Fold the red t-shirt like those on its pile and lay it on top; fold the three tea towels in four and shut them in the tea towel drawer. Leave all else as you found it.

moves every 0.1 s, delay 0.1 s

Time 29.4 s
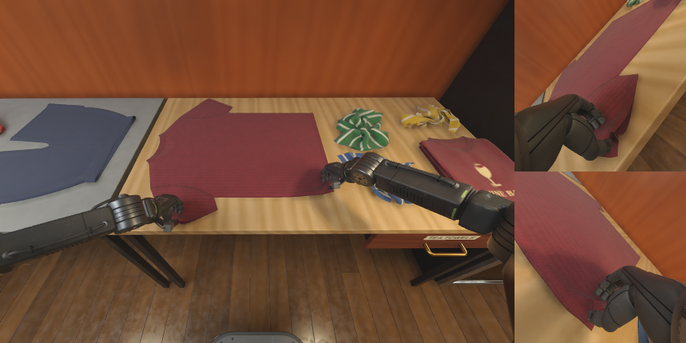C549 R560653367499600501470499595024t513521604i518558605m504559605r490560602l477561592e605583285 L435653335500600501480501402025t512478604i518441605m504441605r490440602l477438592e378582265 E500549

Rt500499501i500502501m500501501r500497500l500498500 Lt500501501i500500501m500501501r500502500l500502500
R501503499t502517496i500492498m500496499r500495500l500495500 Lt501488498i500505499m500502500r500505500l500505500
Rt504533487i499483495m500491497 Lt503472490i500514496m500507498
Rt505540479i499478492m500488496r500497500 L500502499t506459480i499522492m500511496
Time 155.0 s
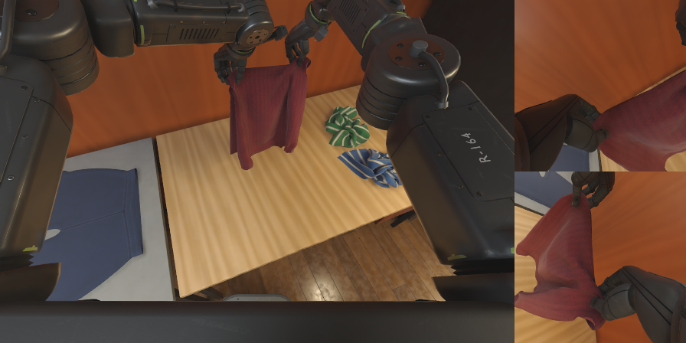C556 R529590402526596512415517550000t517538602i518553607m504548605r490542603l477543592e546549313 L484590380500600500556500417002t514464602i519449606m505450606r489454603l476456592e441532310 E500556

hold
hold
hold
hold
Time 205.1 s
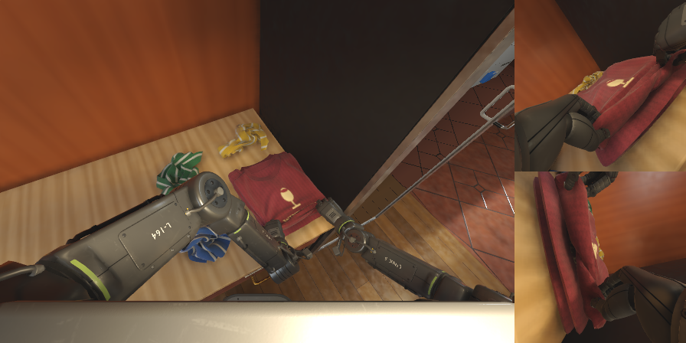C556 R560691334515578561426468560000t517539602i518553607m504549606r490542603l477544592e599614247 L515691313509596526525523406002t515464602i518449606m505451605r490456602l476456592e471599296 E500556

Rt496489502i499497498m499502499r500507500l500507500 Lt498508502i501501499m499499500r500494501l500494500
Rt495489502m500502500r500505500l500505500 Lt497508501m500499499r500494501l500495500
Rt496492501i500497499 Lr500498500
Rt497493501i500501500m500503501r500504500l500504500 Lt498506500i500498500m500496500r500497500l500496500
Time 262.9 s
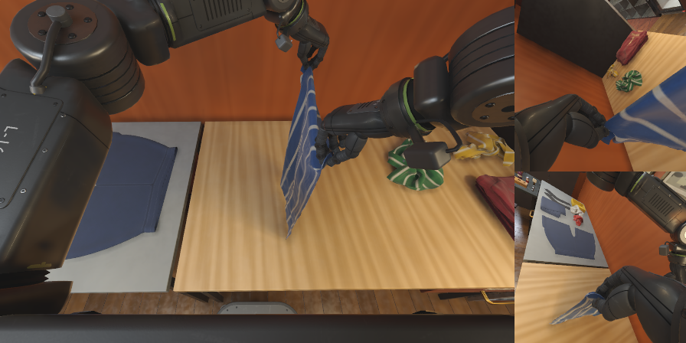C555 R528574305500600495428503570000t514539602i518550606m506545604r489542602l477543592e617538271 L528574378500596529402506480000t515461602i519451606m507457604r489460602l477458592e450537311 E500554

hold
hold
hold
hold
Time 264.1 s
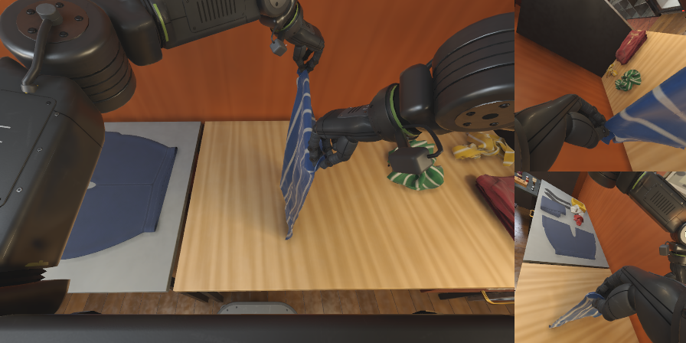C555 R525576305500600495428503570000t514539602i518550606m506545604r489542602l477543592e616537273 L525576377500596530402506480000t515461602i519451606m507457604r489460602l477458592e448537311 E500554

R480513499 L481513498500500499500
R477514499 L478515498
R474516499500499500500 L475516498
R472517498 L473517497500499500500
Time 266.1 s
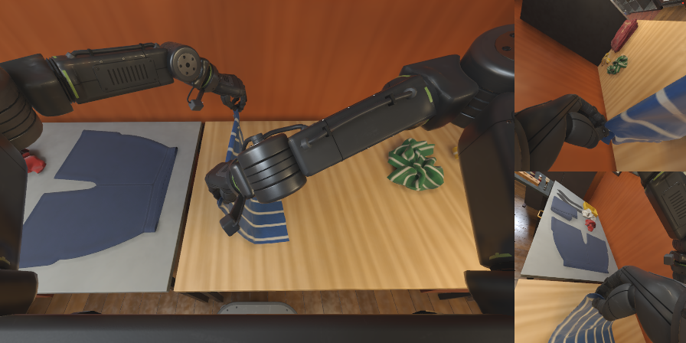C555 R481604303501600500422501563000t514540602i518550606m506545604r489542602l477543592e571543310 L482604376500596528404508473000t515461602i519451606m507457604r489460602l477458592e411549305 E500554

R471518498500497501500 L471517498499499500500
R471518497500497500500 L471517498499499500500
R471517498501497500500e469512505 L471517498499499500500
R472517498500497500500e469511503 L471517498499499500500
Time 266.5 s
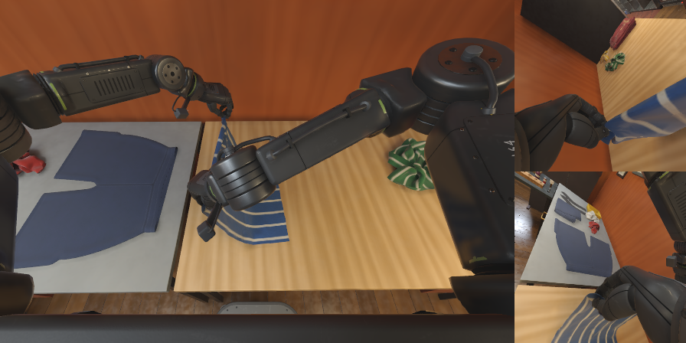C555 R472610303501600499420501560000t514540602i518550606m506545604r489542602l477543592e562547312 L472610376500596527404508472000t515461602i519451606m507457604r489460602l477458592e406553302 E500554

R473516498 L472516498
R475516498500497501500 L474515498499499500500
R477514498 L477513499
R480512499500498501500 L480512499499499500500
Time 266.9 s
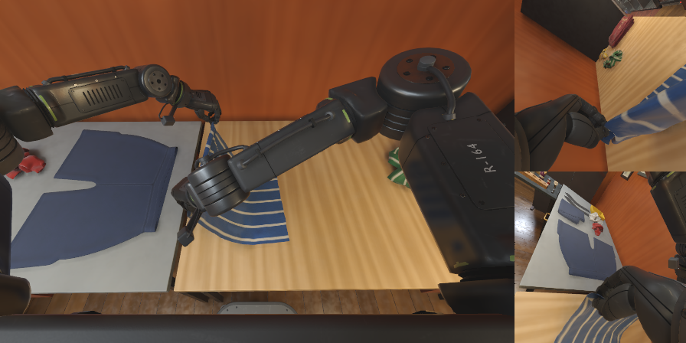C555 R463615303501600499418501558000t514540602i518550606m506545604r489542602l477543592e552551313 L463615376501597526405508471000t515461602i519451606m507457604r489460602l477458592e401557299 E500554

R483510499500498500500 L483511499
R485509498500498500500 L485509498
R488507498 L488507498
R490506498 L491505498
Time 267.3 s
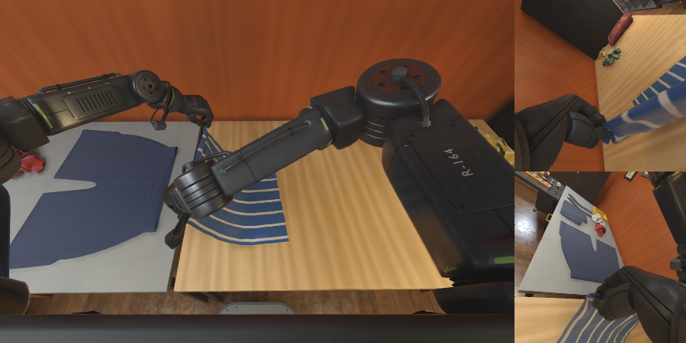C555 R457619302501600499417501556000t514540602i518550606m506545604r489542602l477543592e546554313 L457619375500597525405508471000t515461602i519451606m507457604r489460602l477458592e399560297 E500554

R494504499 L494504499
R497503499 L496502499
R499501499
L500499499500499500500
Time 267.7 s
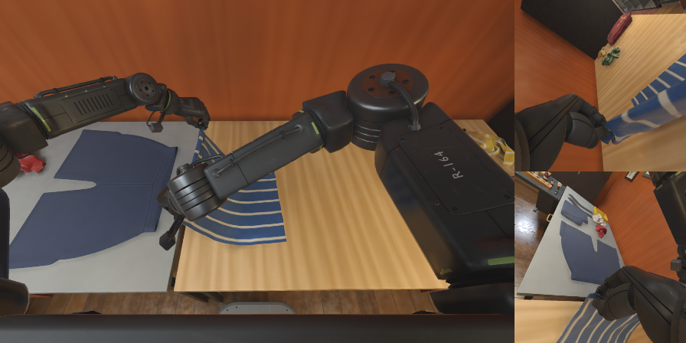C555 R455620303501600499417501555000t514540602i518550606m506545604r489542602l477543592e544556313 L455620375500597525405508471000t515461602i519451606m507457604r489460602l477458592e398561296 E500554

hold
hold
R501499499500499500500 L501499499500500500500
hold
hold
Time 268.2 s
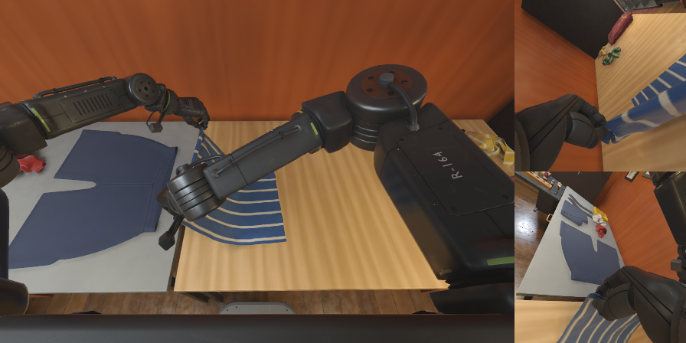C555 R454620303501600499417501555000t514540602i518550606m506545604r489542602l477543592e543556313 L455620376500597525405508470000t515461602i519451606m507457604r489460602l477458592e398561296 E500554

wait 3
R502500498 L502499498
L503499498
hold
R502499498 L503499499
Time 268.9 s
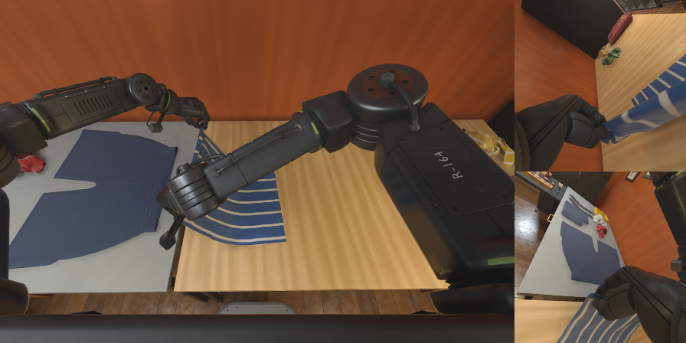C555 R455621303501600499416501555000t514540602i518550606m506545604r489542602l477543592e543556313 L455620375501597525405508470000t515461602i519451606m507457604r489460602l477458592e398561296 E500554

hold
hold
hold
R501500499
R501505499e500503500 L501504499e503503503
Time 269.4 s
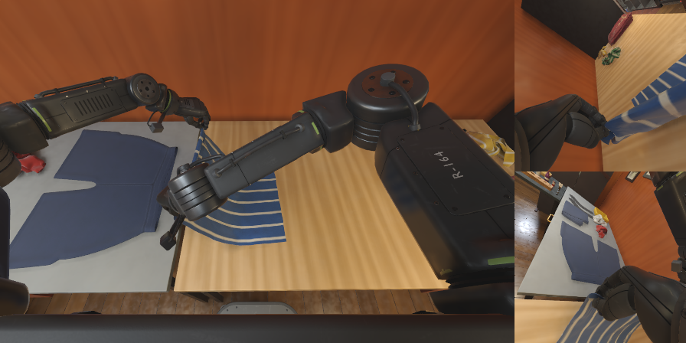C555 R455620302501600499416501555000t514540602i518550606m506545604r489542602l477543592e544556313 L455620375501597525405508470000t515461602i519451606m507457604r489460602l477458592e398561296 E500554

R501513499e500511500 L501512499e503511503
R501522499e500521500 L501522499e502520502
R501530499e500530500 L501529499e502529502
R501535499e500535500 L501535499e503535502
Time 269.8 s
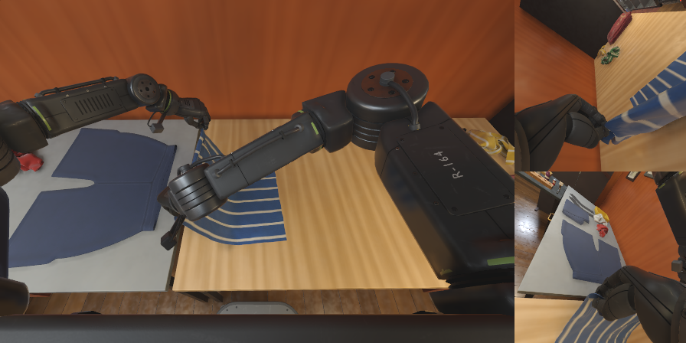C555 R455621303501600499416501555000t514540602i518550606m506545604r489542602l477543592e543554313 L455621376501597525405508470000t515461602i519451606m507457604r489460602l477458592e398560297 E500554

R501532498e500532500 L501532498e502533502
R501530498e500530500 L502530498e502531501
R501525498e500526500 L502524498e502527502
R501521498e501523500 L501520499e501525501
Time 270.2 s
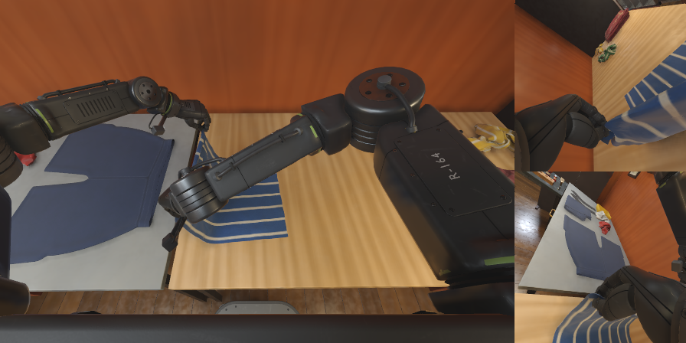C555 R455623302501600499416501555000t514540602i518550606m506545604r489542602l477543592e543556313 L455623375501597525405508470000t515461602i519451606m507457604r489460602l477458592e398561297 E500554

R501514499e501517500 L501513499e501519501
hold
hold
hold
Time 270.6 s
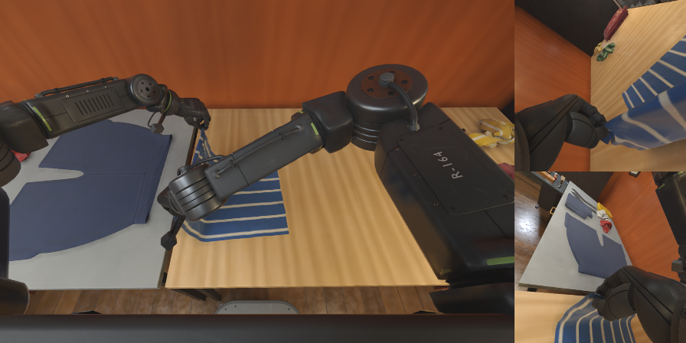C555 R455621303501600499416501555000t514540602i518550606m506545604r489542602l477543592e543556313 L455621375501597525405508470000t515461602i519451606m507457604r489460602l477458592e398561297 E500554

hold
L501500499
hold
hold
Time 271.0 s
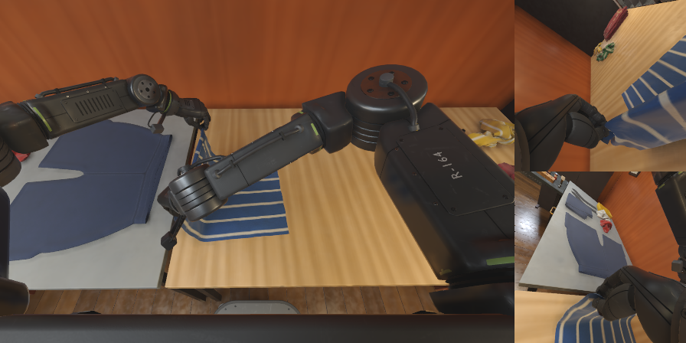C555 R455621303501600499416501555000t514540602i518550606m506545604r489542602l477543592e543556313 L455621376501597525405508470000t515461602i519451606m507457604r489460602l477458592e398561297 E500554

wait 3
R502499499 L502499499
R504500499
R505500499 L503500499
R506500499501501501500 L504500499
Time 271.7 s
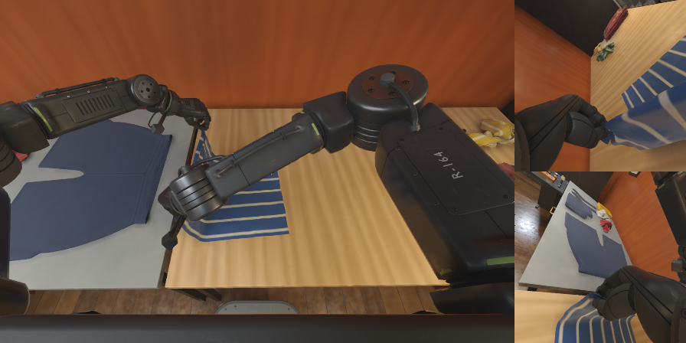C555 R455621303501600499416501555000t514540602i518550606m506545604r489542602l477543592e544556313 L455621376501597525405508470000t515461602i519451606m507457604r489460602l477458592e398561297 E500554

R507499499 L505501499501500500500
R508499499 L507501500
R510500500500501500500 L508501500
R512500500 L509502500501500500500
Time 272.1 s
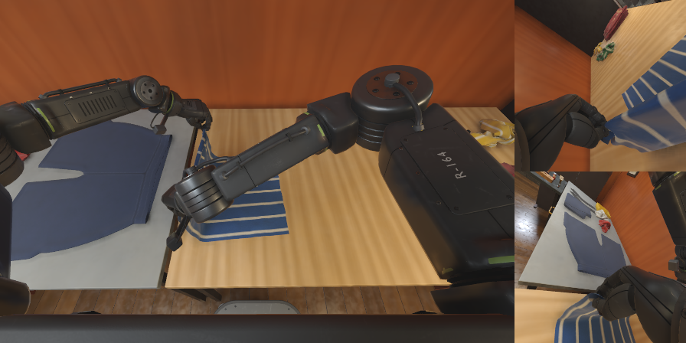C555 R457621303500600500417500555000t514540602i518550606m506545604r489542602l477543592e546556313 L457622376501597526405508470000t515461602i519451606m507457604r489460602l477458592e399561297 E500554

R514500501500501500500 L510503500
R516501500500501500500 L511504501501500500500
R517501501 L512504501502500500500
R519502501500502500500 L514505501
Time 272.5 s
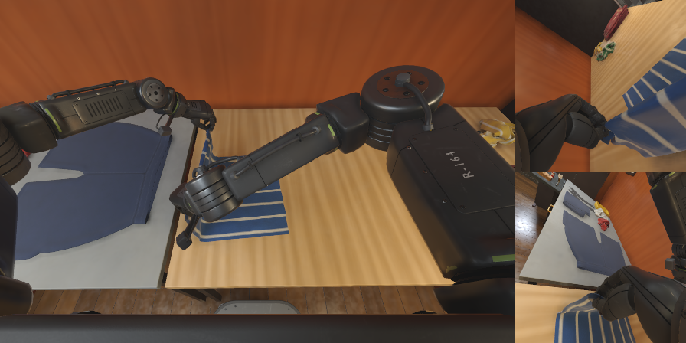C555 R461622303500600500417500557000t514540602i518550606m506545604r489542602l477543592e549556314 L459623376501596526405509470000t515461602i519451606m507457604r489460602l477458592e400562298 E500554

R521502502 L516506501502500501500
R523502501500502500500e520499500 L517507501502500501500
R524502502e521499499 L517507501
R524503501500502500500e522499499 L518507501502500500500
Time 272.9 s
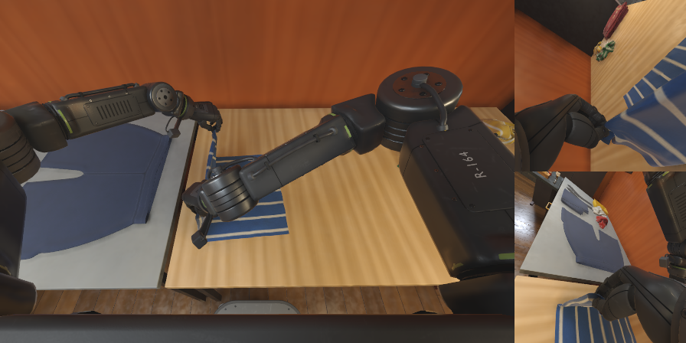C555 R468622304500600500419500558000t514540602i518550606m506545604r489542602l477543592e555556314 L464625377500596528405509470000t515461602i519451606m507457604r489460602l477458592e403563300 E500554

R525504501e523500498 L519508501502499500500
R526506501500502500500e525501498 L521509501502499499500
R528509502500502500500 L523510501502499499500e517501510
R529511502500502500500 L524511501502498499500e518501510
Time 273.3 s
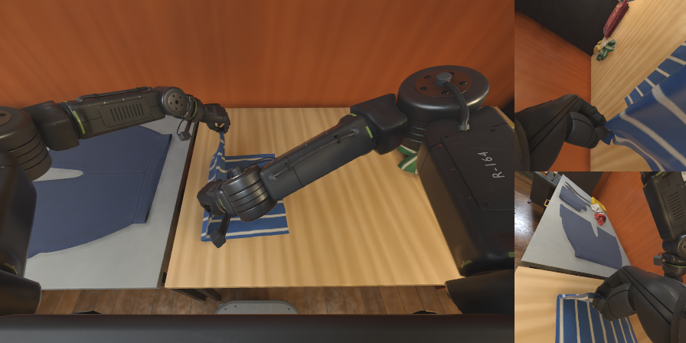C555 R475623305500600500420500560000t514540602i518550606m506545604r489542602l477543592e562556313 L470627378500595530405510470000t515461602i519451606m507457604r489460602l477458592e406563302 E500554

R529512502 L525511501
R529514502500502500500 L525512501502498500500
R529515502 L524513501503498500500
R528516502500502500500 L524513501
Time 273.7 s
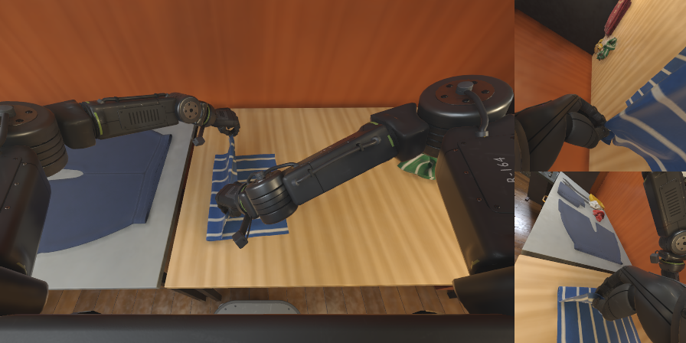C555 R484628306499600500421499561000t514540602i518550606m506545604r489542602l477543592e571558311 L477631379500595532406511468000t515461602i519451606m507457604r489460602l477458592e411564305 E500554

R527516502500502500500 L523514501503499499500
R526516501500502500500 L522515501502499499500
R526518501500503500500 L521516501502499499500
R526519502500504500500e522510489 L521517501502498499500
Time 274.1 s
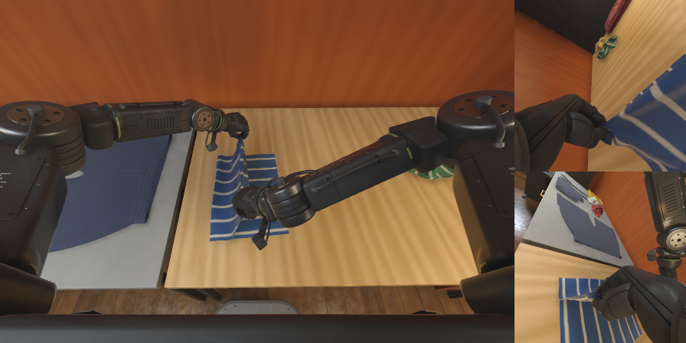C555 R493633307499600500422499563000t514540602i518550606m506545604r489542602l477543592e580562308 L484636380500594534406512467000t515461602i519451606m507457604r489460602l477458592e417565308 E500554

R526521502500504499500 L520518502
R525522502500504499500 L520520501502499500500
R524523502500504499500 L519521501503499500500
R523523502500504500500 L519520501
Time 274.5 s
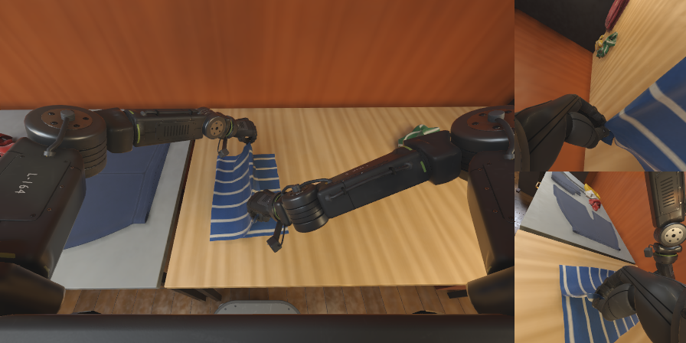C555 R501640308500600500425500566000t514540602i518550606m506545604r489542602l477543592e586565304 L491643381500593536407513466000t515461602i519451606m507457604r489460602l477458592e424569309 E500554

R522524501500503500500 L518521501503499500500e524515502
R520523500500503500500 L516520500e522517501
R518523501500503500500 L515520500502499499500e522516500
R516522501500503500500 L513519500502499499500e519518498
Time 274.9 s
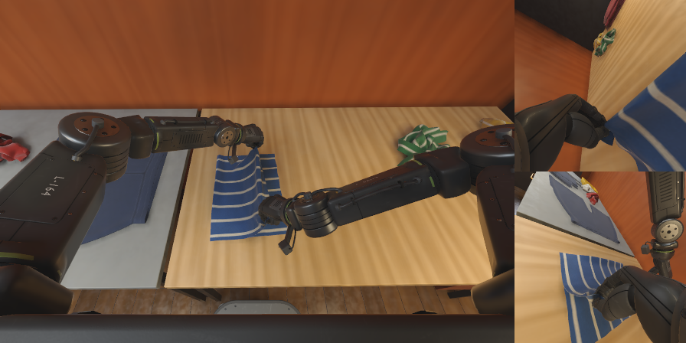C555 R507647309500600500428499569000t514540602i518550606m506545604r489542602l477543592e592570300 L496649382500593538407514465000t515461602i519451606m507457604r489460602l477458592e431573310 E500554

R515521501500503500500 L512518500e518520497
R514521500 L511518499502499500500e517522496
R513520500500502500500 L511517499e517523494
R511519500500502500500 L509516499501499500500
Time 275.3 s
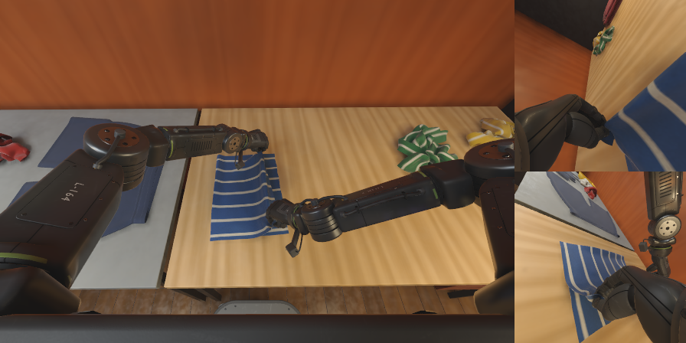C555 R512654310499600500430499571000t514540602i518550606m506545604r489542602l477543592e595574297 L500655382500592539408515465000t515461602i519451606m507457604r489460602l477458592e437579310 E500554

R510518500500502500500 L508516499501499500500
R508516500 L507514499
R507515499500502500500 L506513499501499499500
R506513499 L504511499
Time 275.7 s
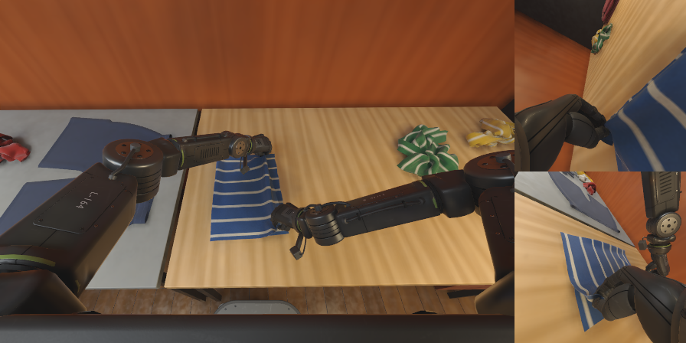C555 R516660310499600500431499572000t514540602i518550606m506545604r489542602l477543592e597577294 L503661383500592540408516464000t515461602i519451606m507457604r489460602l477458592e442586308 E500554

R505511499 L503509498501499500500
R503509499e498504500 L503508498
R502508499500501500500 L502506498
R501507499 L502505498
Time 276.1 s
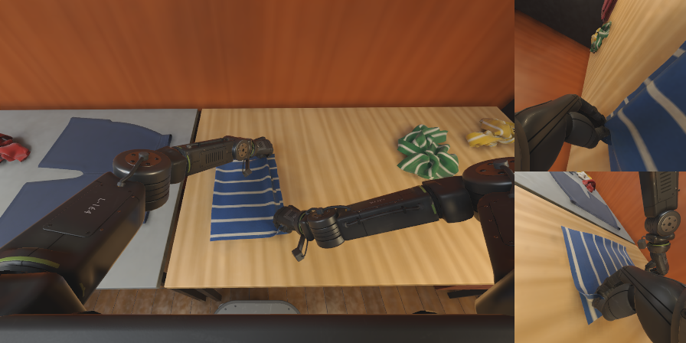C555 R517664310499600500432499573000t514540602i518550606m506545604r489542602l477543592e598580293 L504664383500592540408516463000t515461602i519451606m507457604r489460602l477458592e445590306 E500554

R501505499 L501503498
R501503499 L500502498
R500502499 L500501498
R500501499
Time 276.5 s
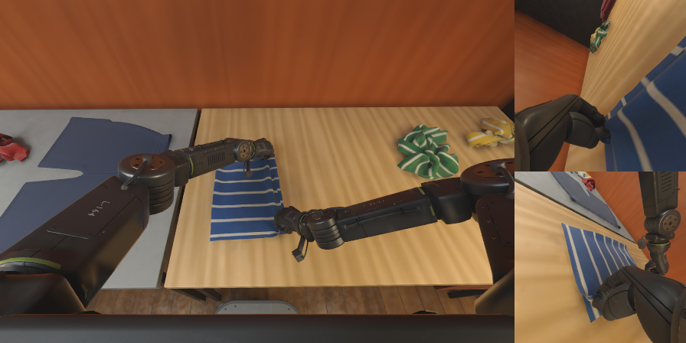C555 R518665310499600500432499574000t514540602i518550606m506545604r489542602l477543592e598581293 L505666383500592540408516463000t515461602i519451606m507457604r489460602l477458592e446592305 E500554

hold
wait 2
Rt504529480i498476488m499491495l499501500 Lt504469479i497524488m498509495r500499500
Rt501515492i499485494m499496498r500504500l499504500 Lt501483491i498515494m498504497r500495500l499496500
Rt499496501i499496498m499502500r500508500l500508500 Lt498503500i499503498m497497500r500493500l499492500
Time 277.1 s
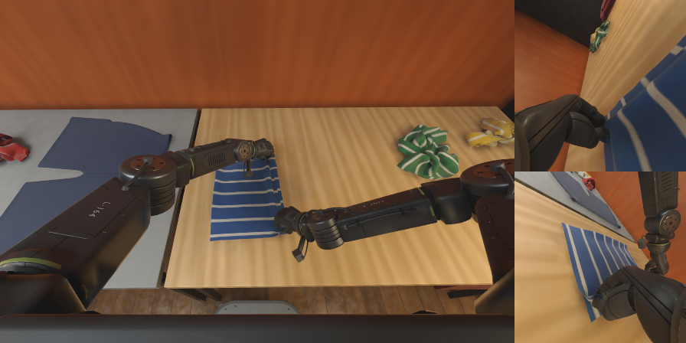C555 R518666310499600500432499574000t515540602i518550606m506545604r489542602l477543592e598581293 L505666383500592540408516463000t515461602i519451606m507457604r489459602l477458592e447592305 E500554

Rt498489503i499500499m499505501r500508500 Lt498510502i499499499m498493501r500493500l500491500
Rt498488503m498505501l500505500 Lt497511502i497499499m498492501r500494500
Rt498490502i500501500l500503500 Lt498510502m498495501r500496500
Rt500494500i500503500m499503500r500503500l500504500 Li499497500m499496500r500495500l500496500
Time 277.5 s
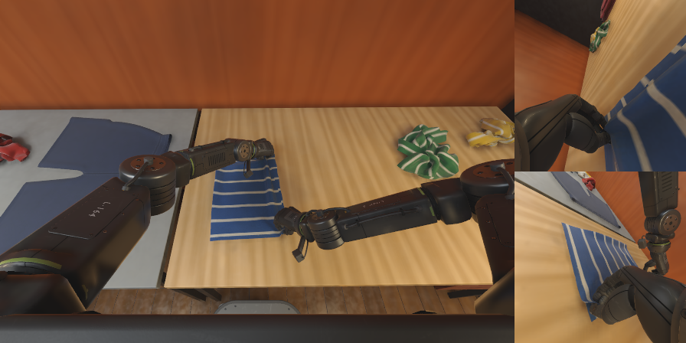C555 R518666310499600500432499574007t513530604i517549605m504550605r489550602l477551592e598581293 L505666383500591540408516463008t513470604i518450605m504450605r489451602l477449592e447592305 E500554

Rt500498500 Lt500502500m500498500
Rm500501500 Lr500498500
hold
Rt500498500i500503500m500502500r500503500l500502500 Lt500502500i500498500m500498500r500498500l500498500
hold
Rr500502500
